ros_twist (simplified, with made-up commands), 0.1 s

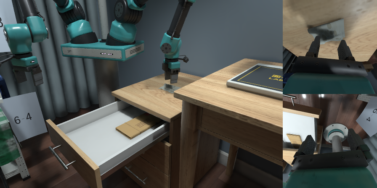R 585 20 751, 0 0 -100, 0 -100 0, 94. L 121 506 662, -1 -1 -100, 71 71 -2, 53. Camera 1087 784 1011, -83 -39 -40, -42 91 -3

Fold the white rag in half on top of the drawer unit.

right_twist: {linear: {x: 0.000, y: 0.000, z: 0.000}, angular: {x: 0.00, y: 0.00, z: 0.00}}
right_gripper: {position: 0.094}
left_twist: {linear: {x: -0.024, y: -0.013, z: 0.030}, angular: {x: 0.03, y: -0.03, z: 1.60}}
left_gripper: {position: 0.056}
